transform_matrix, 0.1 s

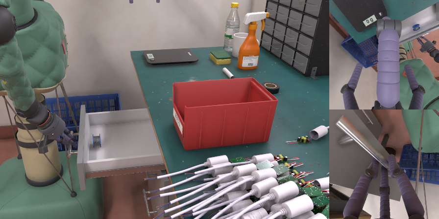R 178 -226 517, 48 26 -84, -87 0 -50, 20. L 493 -45 1005, 0 0 -100, 0 -100 0, 102. Camera 323 -1317 1228, 17 86 -47, 98 -19 1
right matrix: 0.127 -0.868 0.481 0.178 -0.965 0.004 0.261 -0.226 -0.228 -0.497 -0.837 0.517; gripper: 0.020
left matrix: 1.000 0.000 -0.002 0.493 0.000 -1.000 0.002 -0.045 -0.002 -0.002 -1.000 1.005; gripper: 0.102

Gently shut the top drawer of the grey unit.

right matrix: 0.126 -0.869 0.478 0.179 -0.967 0.000 0.255 -0.226 -0.222 -0.494 -0.840 0.517; gripper: 0.000
left matrix: 1.000 0.000 -0.001 0.493 0.000 -1.000 0.001 -0.045 -0.001 -0.001 -1.000 1.006
